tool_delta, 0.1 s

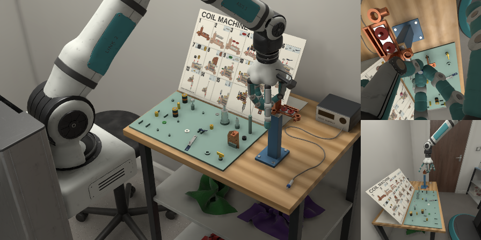R 178 953 1354, -1 100 1, -93 -1 36, 2, tips 0 -8 146, 90 -29 145, 5 7 146, -6 9 146, -91 -30 144. Base. Camera 1162, -4 59 81, 100 6 0

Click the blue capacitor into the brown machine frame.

R495478494500500500501t500518488i500500500m487486487r511485488l501500500 B500500500
